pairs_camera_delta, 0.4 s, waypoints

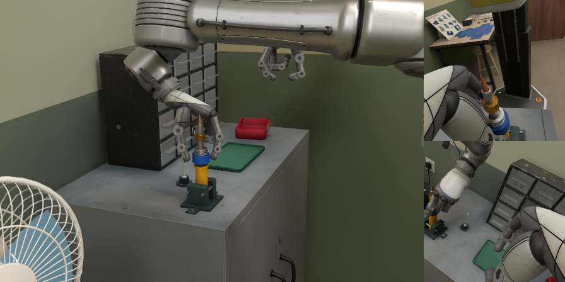R 170 -148 1229, -4 100 6, -97 -5 22, 15, tips 16 28 122, 17 73 124, 6 47 80, -11 44 71. L -25 28 1093, 6 99 -8, -100 6 -6, 25, tips 14 -21 134, 17 -79 135, 7 -47 71, -11 -45 63. Base. Camera 1364, -2 -95 -30

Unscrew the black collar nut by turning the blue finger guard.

R: position x=+0 y=+0 z=+0 grip=-1 thumb thumb_x=+0 thumb_y=+0 thumb_z=+0 index index_x=+0 index_y=+0 index_z=+0 middle middle_x=+0 middle_y=+0 middle_z=+0 ring ring_x=+0 ring_y=+1 ring_z=+0 | L: position x=+2 y=+1 z=+0 rotation rx=+1.1 ry=+51.0 rz=+16.7 thumb thumb_x=-1 thumb_y=+0 thumb_z=+0 index index_x=+0 index_y=-1 index_z=+0 middle middle_x=+0 middle_y=+0 middle_z=+8 ring ring_x=+0 ring_y=+1 ring_z=+7 | base forward=+0 left=+0 turn_left=+0.0
